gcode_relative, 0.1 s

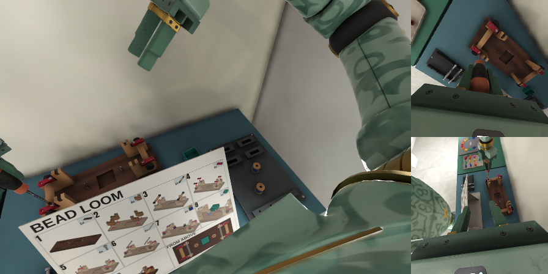R 414 -99 468, 0 71 -70, 100 0 0, 44. L 490 252 236, -1 0 -100, 42 -91 0, 29. Base. Head -31 50. Camera 105 -39 613, 55 -32 -77, -51 -86 0

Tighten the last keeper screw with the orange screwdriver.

T2 G91 G1 X0.3 Y0.6 Z-3.3 A0.1 B0.0 C-1.5 S18.7
